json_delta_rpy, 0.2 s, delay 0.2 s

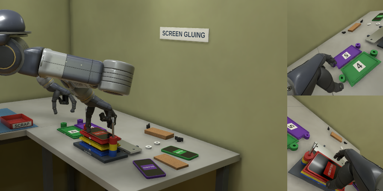R 453 -71 99, 2 0 -100, 100 -2 2, 77, tips 14 1 124, 24 92 126, 6 93 125, -10 40 65, -21 40 57. L 482 299 84, -3 -21 -98, -99 16 0, 64, tips 15 -7 125, 24 -86 126, 7 -86 126, -10 -40 66, -21 -39 60. Base. Camera -225 -1202 500, 60 77 -20, 79 -61 2

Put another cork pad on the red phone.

{"right": {"position": {"x": 30.3, "y": -21.4, "z": 5.5}, "rotation": {"roll": -0.1, "pitch": 0.0, "yaw": 0.5}, "grip": 0.66, "thumb": {"thumb_x": -0.4, "thumb_y": 3.4, "thumb_z": 0.0}, "index": {"index_x": 0.0, "index_y": -1.0, "index_z": 0.0}, "middle": {"middle_x": 0.0, "middle_y": -1.3, "middle_z": 0.0}, "ring": {"ring_x": 0.0, "ring_y": -0.1, "ring_z": -0.9}}, "left": {"grip": 0.66}}
